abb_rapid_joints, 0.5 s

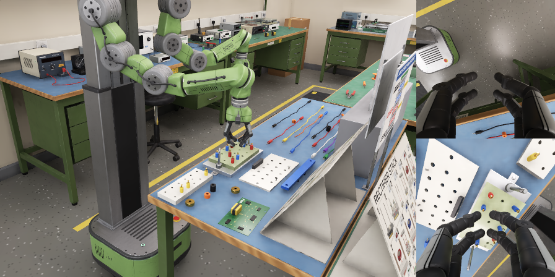R joints -21 19 34 51 136 130 -55, 561 0 901, -1 4 -100, -87 -49 -1, 13, tips 18 -15 146, 18 14 146, -18 9 144, -18 -9 144. L joints 70 -12 58 67 121 147 -61, 220 580 921, 0 0 -100, 36 93 0, 30, tips 18 23 146, 18 -23 147, -18 -23 147, -18 23 147. Torso joints 760. Base. Camera 1146 -1034 1472, -52 74 -43, 81 58 3
T_ROB_R: MoveAbsJ [-21.0,19.1,33.6,51.4,135.6,130.0,-55.0], vmax, fine, tool0;
T_ROB_R: g_MoveTo 12.9;
T_ROB_R: Set_thumb [18.0,-14.6,145.9];
T_ROB_R: Set_index [18.4,14.3,145.9];
T_ROB_R: Set_middle [-18.4,9.0,144.2];
T_ROB_R: Set_ring [-18.4,-9.1,144.1];
T_ROB_L: MoveAbsJ [70.2,-12.4,58.0,66.8,120.8,147.2,-60.6], vmax, fine, tool0;
T_ROB_L: g_MoveTo 29.7;
T_ROB_L: Set_thumb [18.4,22.7,146.4];
T_ROB_L: Set_index [18.4,-23.0,146.8];
T_ROB_L: Set_middle [-18.4,-23.0,146.8];
T_ROB_L: Set_ring [-18.4,22.8,146.8];
Set_torso [760.5];
Set_base [0.0,0.0,0.0];

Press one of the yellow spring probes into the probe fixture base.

T_ROB_R: MoveAbsJ [-10.5,5.3,48.1,56.1,126.7,141.0,-73.4], vmax, fine, tool0;
T_ROB_R: g_MoveTo 17.7;
T_ROB_R: Set_thumb [18.0,-16.8,146.9];
T_ROB_R: Set_index [18.4,17.1,146.9];
T_ROB_R: Set_middle [-18.4,16.0,146.2];
T_ROB_R: Set_ring [-18.4,-16.1,146.1];
T_ROB_L: MoveAbsJ [70.2,-12.2,57.8,66.7,120.8,147.1,-60.5], vmax, fine, tool0;
T_ROB_L: g_MoveTo 30.0;
T_ROB_L: Set_thumb [18.4,22.8,147.2];
T_ROB_L: Set_index [18.4,-23.2,147.0];
T_ROB_L: Set_middle [-18.4,-23.2,147.0];
T_ROB_L: Set_ring [-18.4,23.3,147.0];
Set_base [0.0,0.2,0.0];
